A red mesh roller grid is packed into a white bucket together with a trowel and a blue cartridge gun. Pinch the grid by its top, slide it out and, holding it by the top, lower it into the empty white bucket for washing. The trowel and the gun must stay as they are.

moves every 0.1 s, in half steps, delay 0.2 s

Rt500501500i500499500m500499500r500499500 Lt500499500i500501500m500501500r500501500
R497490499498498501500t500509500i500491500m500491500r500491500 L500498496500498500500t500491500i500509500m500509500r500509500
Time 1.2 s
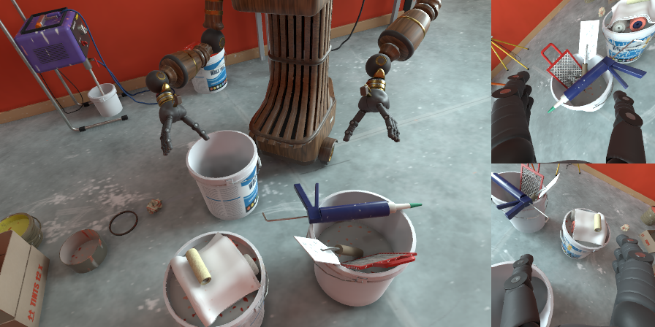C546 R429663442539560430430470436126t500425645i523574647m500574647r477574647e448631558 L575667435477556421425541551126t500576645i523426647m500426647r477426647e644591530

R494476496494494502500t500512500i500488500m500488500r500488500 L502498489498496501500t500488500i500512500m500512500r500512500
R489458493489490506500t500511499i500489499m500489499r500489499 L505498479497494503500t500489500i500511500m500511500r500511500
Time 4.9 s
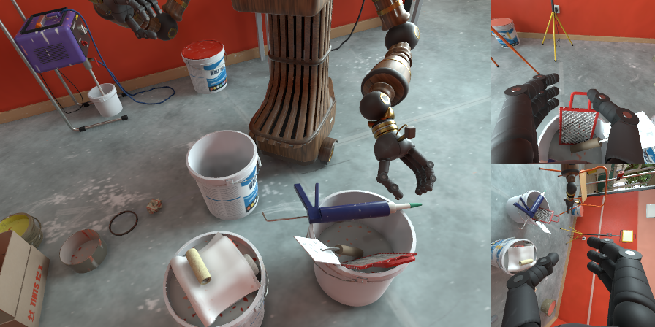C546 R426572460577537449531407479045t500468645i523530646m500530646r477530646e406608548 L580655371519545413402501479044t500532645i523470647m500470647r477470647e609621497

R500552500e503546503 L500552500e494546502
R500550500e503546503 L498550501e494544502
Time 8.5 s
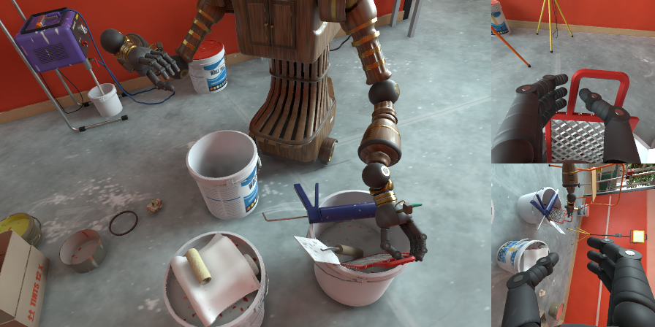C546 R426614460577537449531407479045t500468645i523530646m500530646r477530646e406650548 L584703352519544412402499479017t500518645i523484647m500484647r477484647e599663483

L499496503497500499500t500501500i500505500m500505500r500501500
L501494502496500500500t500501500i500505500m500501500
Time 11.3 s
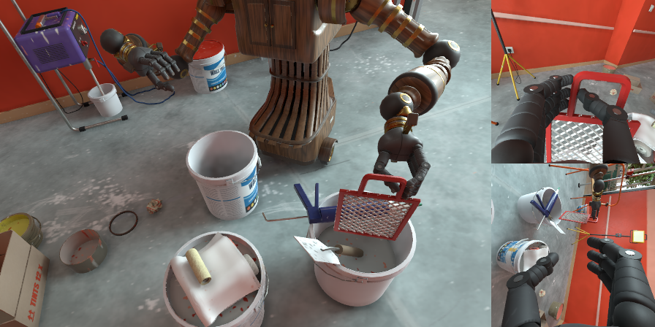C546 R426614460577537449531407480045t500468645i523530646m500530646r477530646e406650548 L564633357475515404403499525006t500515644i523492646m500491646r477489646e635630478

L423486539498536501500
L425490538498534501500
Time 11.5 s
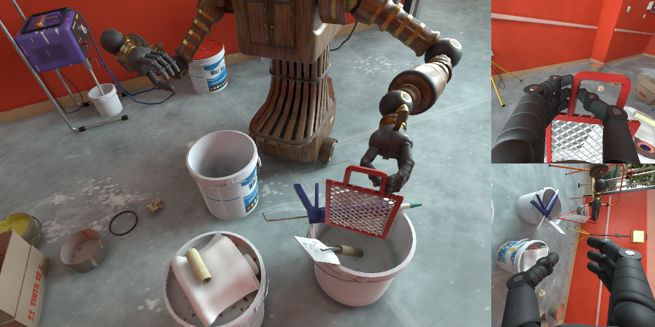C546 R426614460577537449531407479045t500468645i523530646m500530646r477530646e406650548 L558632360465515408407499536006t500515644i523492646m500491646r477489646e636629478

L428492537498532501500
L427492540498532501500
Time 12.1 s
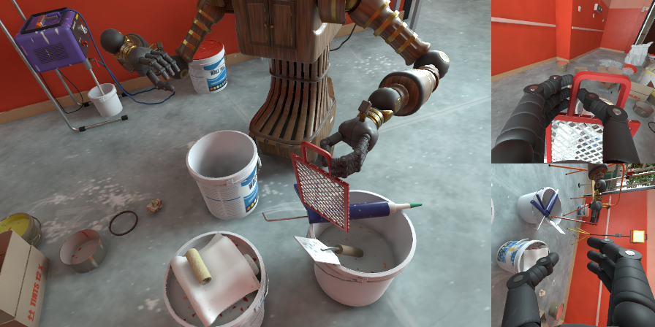C546 R426614460577537449531407479045t500468645i523530646m500530646r477530646e406650548 L533629373433513427427499568006t500515644i523492646m500491646r477489646e628639477

L412494556500536500500
L413494558500538500500
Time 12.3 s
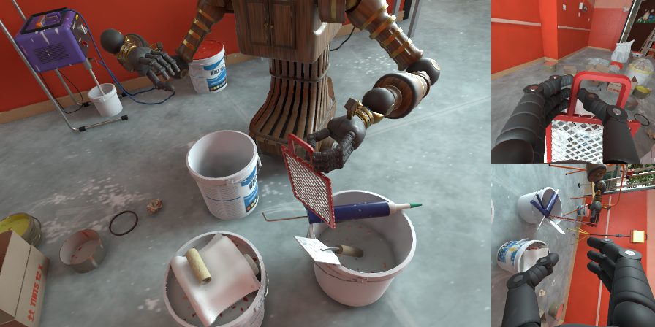C546 R426614460577537449531407479045t500468645i523530646m500530646r477530646e406650548 L521629380422512439438499579006t500515644i523492646m500491646r477489646e622645477

L413496558498538501500
L413498558498536501500
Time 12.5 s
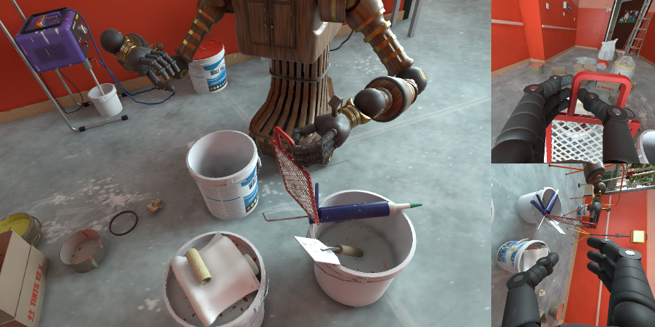C546 R426614460577537449531407479045t500468645i523530646m500530646r477530646e406650548 L511628386414512450449500586006t500515644i523492646m500491646r477489646e613651476

L414498557500536500500
L414496557500536500500
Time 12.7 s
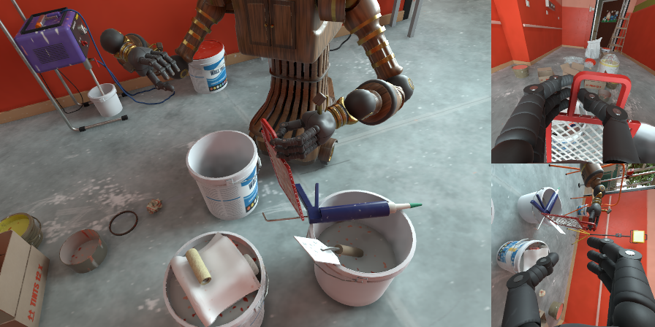C546 R426614460577537449531407479045t500468645i523530646m500530646r477530646e406650548 L501628393408511462462500593006t500515644i523492646m500491646r477489646e604656476

L414496557500536500500
L415498559500538500500
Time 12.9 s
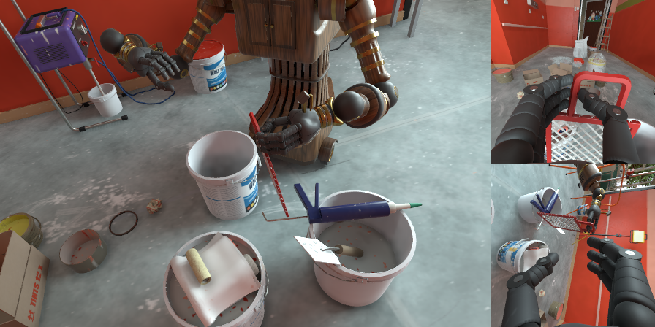C546 R426614460577537449531407479045t500468645i523530646m500530646r477530646e406650548 L492628399404511475475500597006t500515644i523492646m500491646r477489646e593661475

L418500560501538502500
L420500559501536502500
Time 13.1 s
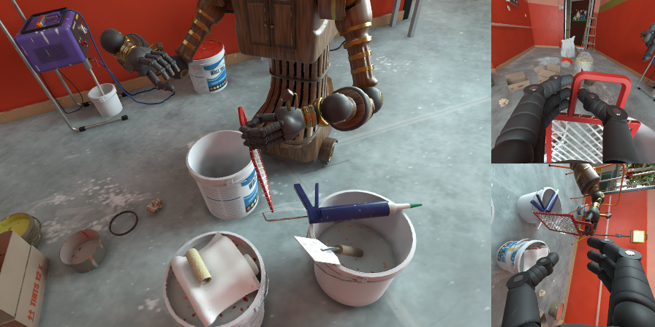C546 R426614460577537449531407479045t500468645i523530646m500530646r477530646e406650548 L482627406401510488488500599006t500515644i523492646m500491646r477489646e581663475

L419500558500536500500t500473485m500517492
L423500558500538500500
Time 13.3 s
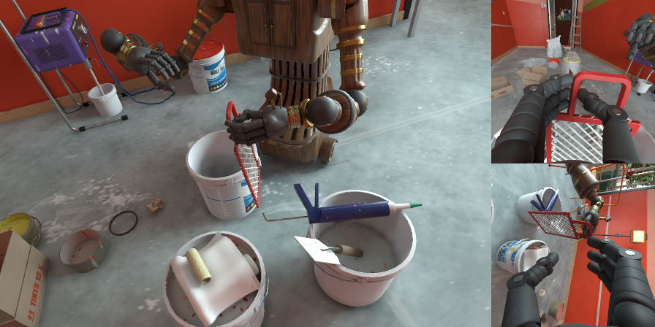C546 R426614460577537449531407479045t500468645i523530646m500530646r477530646e406650548 L473627413401510503503501600006t500515644i523492646m500491646r477489646e569665475

L425502557500538500500
L426504555500536500500
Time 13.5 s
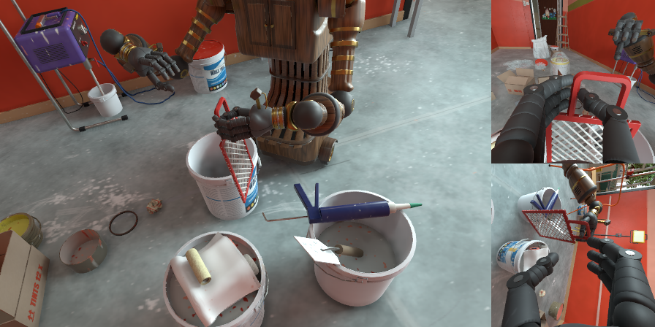C546 R426614460577537449531407480045t500468645i523530646m500530646r477530646e406650548 L464627420402509516516501599006t500515644i523492646m500491646r477489646e557664476

L431504551500534500500
L444504544500532500500
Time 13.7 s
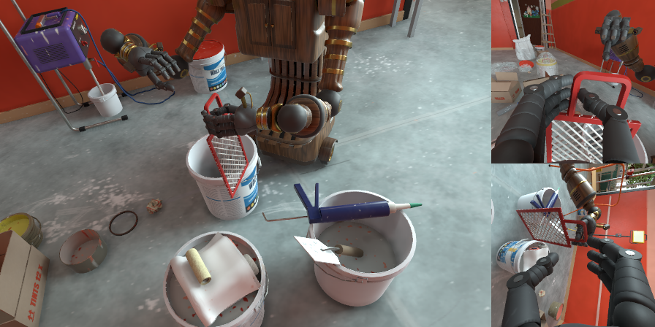C546 R426614460577537449531407479045t500468645i523530646m500530646r477530646e406650548 L456628426405509530531501595006t500515644i523492646m500491646r477489646e547662476

L459504534500524500500
L474502522500516500500
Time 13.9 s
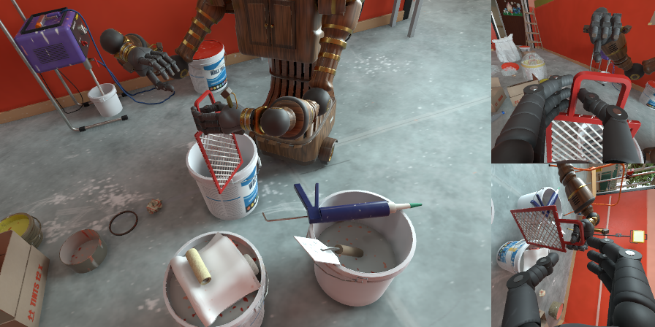C546 R426614460577537449531407479045t500468645i523530646m500530646r477530646e406650548 L448628432410508543543501590006t500515644i523492646m500491646r477489646e538659476

hold
L501500502
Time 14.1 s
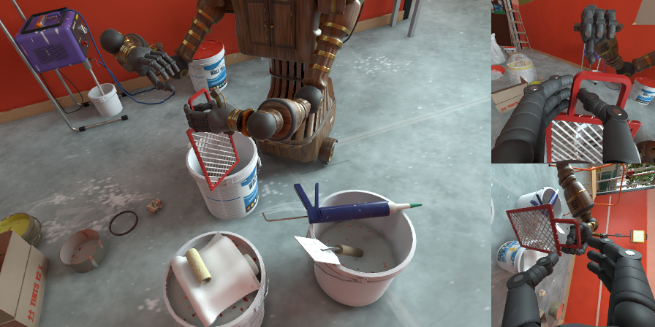C546 R426614460577537449531407479045t500468645i523530646m500530646r477530646e406650548 L443629437415508552552501585006t500515644i523492646m500491646r477489646e532656476

hold
hold
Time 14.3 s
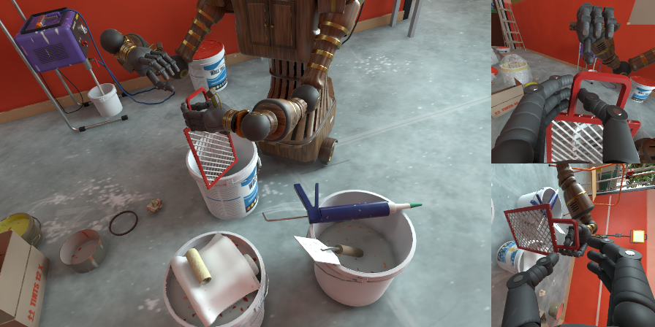C546 R426614460577537449531407479045t500468645i523530646m500530646r477530646e406650548 L442629438417508555555501584006t500515644i523492646m500491646r477489646e531655475

R520502491498502501500t500506500i500495500m500495500r500495500
R540506481499504503500t500510500
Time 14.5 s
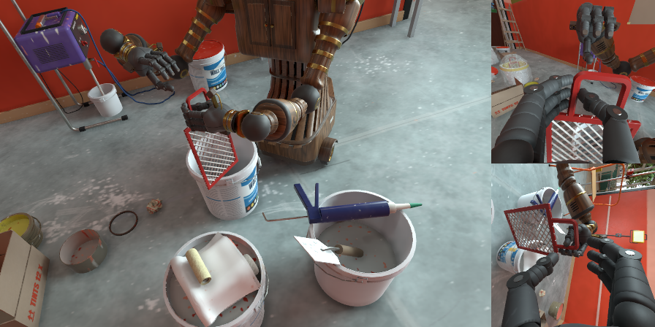C546 R426614460577537449531407479045t500468645i523530646m500530646r477530646e406650548 L442629438417508554555501584006t500515644i523492646m500491646r477489646e531655475

R552510472499506503500t500505500
R552514468497506503500t500505500i500495500m500495500r500495500 L500498500
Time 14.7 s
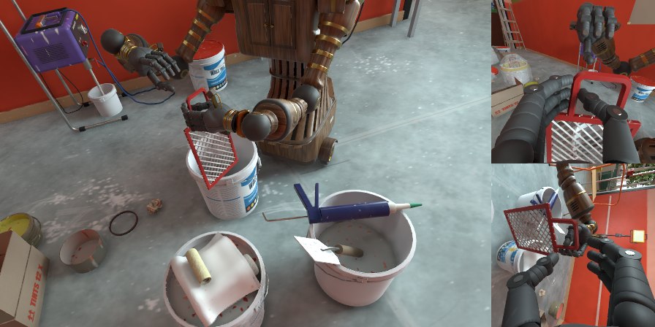C546 R427615459577537448531407480043t500469645i523529646m500529646r477529646e408651547 L442629438416508554555501584006t500515644i523492646m500491646r477489646e531655475

R548518469t500504500i500495500m500495500r500495500
R542518474t500501500i500499500m500499500r500499500
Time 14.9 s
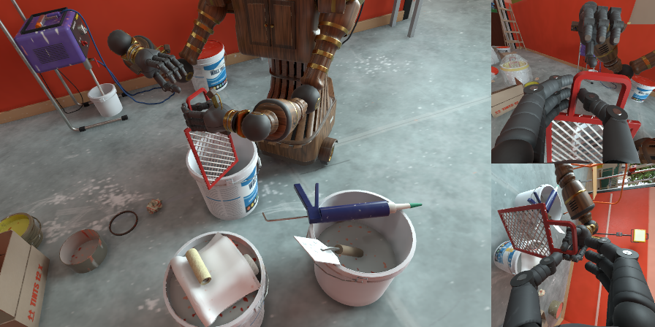C546 R433616456576538447532407479034t500474645i523526646m500526646r477526646e413653544 L442629438416508554555501584006t500515644i523492646m500491646r477489646e531655475

R532514477t500506498i500497499m500497499r500497499
R524510483t500503500i500497500m500497500r500497500
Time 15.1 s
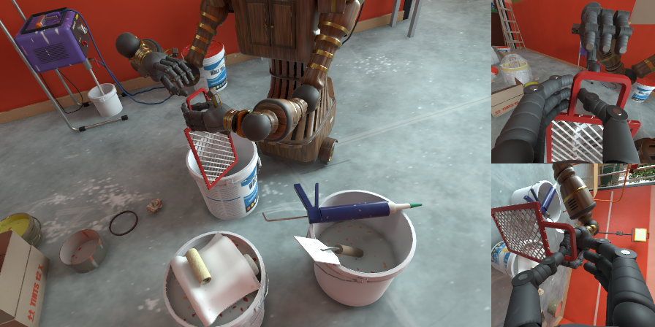C546 R439618452575538445532408480030t500476645i523523646m500523646r477523646e420656540 L442629438416508554554501584006t500515644i523492646m500491646r477489646e531655475

R514506491t500504500i500496500m500496500r500496500
R505502496i500496501m500496501r500496501
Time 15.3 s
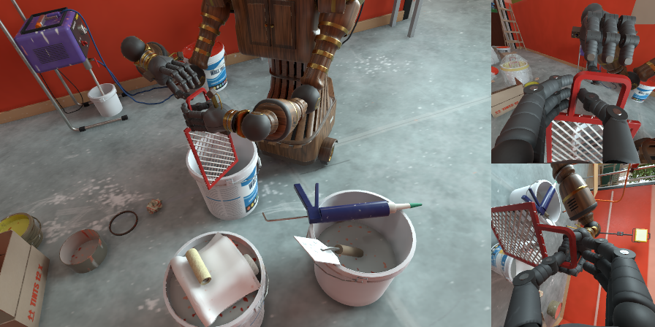C546 R442620450575538445532407480027t500477644i523522646m500522646r477522646e425658537 L442629438416508554554501584006t500515644i523492646m500491646r477489646e531655475

R504500499t500503500i500496500m500496500r500496500
Rt500504500i500495500m500495500r500495500
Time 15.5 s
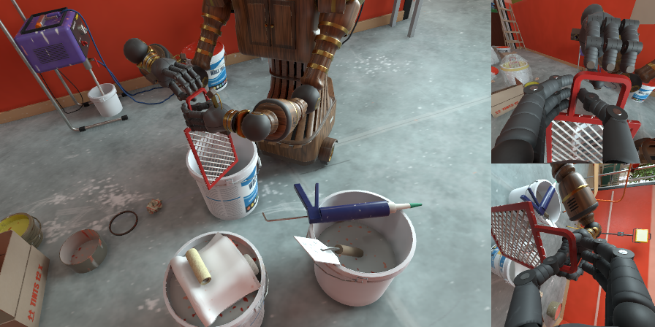C546 R444621448575538445532408480023t500480644i523520646m500520646r477520646e427658536 L442629438416508554554501584006t500515644i523492646m500491646r477489646e531655475

Rt500504501i500495500m500495500r500495500
Ri500495500m500495500r500495500
